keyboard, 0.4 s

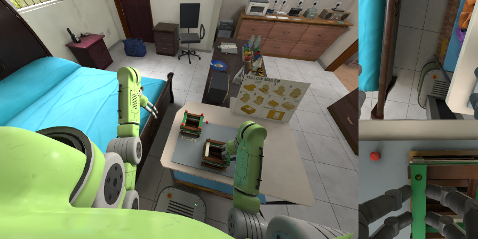R 273 650 220, 0 100 0, -97 0 23, 12, tips 18 -13 146, 18 15 146, -18 14 146, -18 -14 146. L -213 561 443, 0 100 0, 100 0 -9, 126, tips 18 74 147, 18 -74 147, -18 -74 147, -18 74 147. Base. Camera 775, 0 81 58, 100 0 0

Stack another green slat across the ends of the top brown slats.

R> a1 f9 x12 thumb 0 -9 4 index 0 13 7 middle 0 13 7 ring 0 -13 7
